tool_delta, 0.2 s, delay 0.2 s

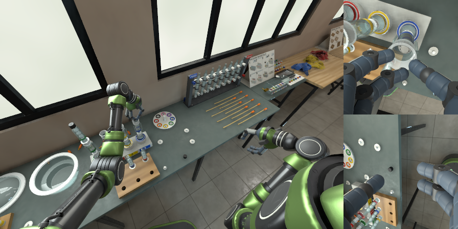R 359 584 350, -24 91 34, 52 41 -75, 41, tips 0 -29 145, 12 28 147, -12 28 147. L -216 634 551, -10 99 -6, 75 12 65, 8, tips 0 19 145, 12 -16 146, -12 4 144. Base. Camera 1691, 0 74 67, 100 0 0

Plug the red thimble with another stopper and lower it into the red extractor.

R500500500500500500501t500499500i500500500m500500500 L483497471502504513513t500501500i500498500m500478503 B500500500
